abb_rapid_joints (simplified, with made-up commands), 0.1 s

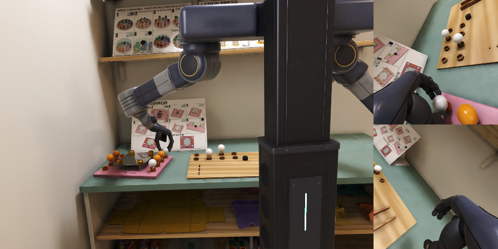R joints 89 46 -64 122 60 -85 -4, 417 -311 253, 14 4 -99, 96 26 14, 50, tips 15 14 124, 24 79 126, 6 79 125, -10 41 66, -22 39 60. L joints 49 67 -86 41 110 -66 -82, 577 341 62, 0 0 -100, -47 88 0, 29, tips 16 -23 124, 24 -67 125, 6 -66 125, -10 -43 56, -22 -42 51. Torso joints 618. Base. Camera -800 316 460, 98 -6 -20, -8 -100 -6
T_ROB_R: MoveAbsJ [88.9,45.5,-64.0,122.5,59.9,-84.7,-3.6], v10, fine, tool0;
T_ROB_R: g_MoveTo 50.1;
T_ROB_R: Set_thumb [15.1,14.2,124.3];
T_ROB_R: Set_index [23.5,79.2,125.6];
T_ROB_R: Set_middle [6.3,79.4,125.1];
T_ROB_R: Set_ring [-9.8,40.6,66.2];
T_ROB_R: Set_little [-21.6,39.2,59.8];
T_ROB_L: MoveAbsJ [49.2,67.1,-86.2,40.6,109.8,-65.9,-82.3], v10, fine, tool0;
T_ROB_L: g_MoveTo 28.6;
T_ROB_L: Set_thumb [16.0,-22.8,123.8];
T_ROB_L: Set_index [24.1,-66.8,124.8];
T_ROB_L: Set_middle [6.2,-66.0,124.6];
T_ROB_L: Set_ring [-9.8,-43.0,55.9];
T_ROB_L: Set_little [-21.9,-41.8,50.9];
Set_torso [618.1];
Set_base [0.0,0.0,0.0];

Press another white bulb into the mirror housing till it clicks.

T_ROB_R: MoveAbsJ [89.1,45.5,-63.9,122.7,60.0,-84.8,-3.6], v20, fine, tool0;
T_ROB_R: g_MoveTo 49.9;
T_ROB_R: Set_thumb [15.0,13.8,124.3];
T_ROB_R: Set_index [24.0,79.6,125.6];
T_ROB_R: Set_ring [-9.9,40.9,66.3];
T_ROB_R: Set_little [-21.5,39.3,59.8];
T_ROB_L: MoveAbsJ [49.6,67.1,-86.2,41.2,109.7,-65.9,-82.1], v30, fine, tool0;
T_ROB_L: g_MoveTo 32.6;
T_ROB_L: Set_thumb [15.4,-20.8,123.9];
T_ROB_L: Set_index [24.0,-70.3,124.8];
T_ROB_L: Set_middle [6.2,-69.5,124.5];
T_ROB_L: Set_ring [-10.0,-42.5,55.7];
T_ROB_L: Set_little [-21.6,-41.9,50.8];
Set_base [0.1,0.0,0.0];
